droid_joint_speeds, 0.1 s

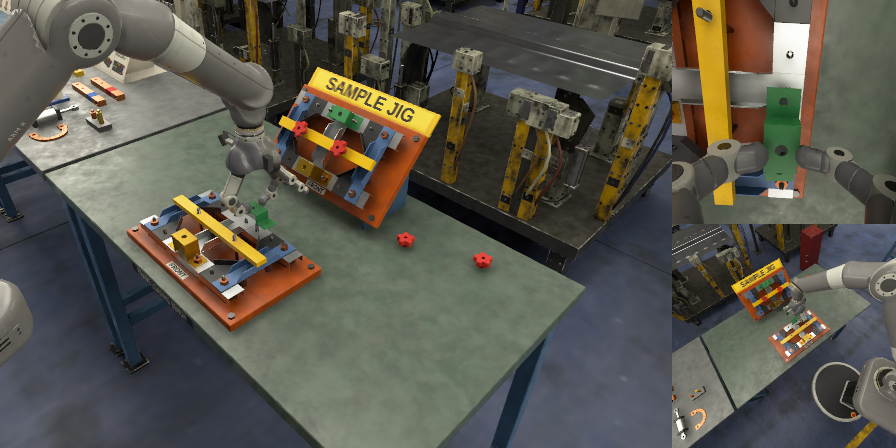R joints 35 45 22 87 -36 62 0, 638 -206 123, -2 1 -100, 92 -40 -2, 23, tips 0 -26 158, 30 117 163, 0 21 160, -30 120 161. Torso joints 838. Base. Camera -210 -727 812, 75 29 -60, 37 -93 1

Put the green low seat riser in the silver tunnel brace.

[-0.20, 0.10, -0.02, -0.05, -0.01, -0.06, 0.20, 0.94, 0.000, 0.000, 0.000, 0.000, 0.000, 0.000, 0.000, 0.000, 0.000, 0.000, 0.000, 0.000, -0.003, 0.000, 0.000, 0.00]
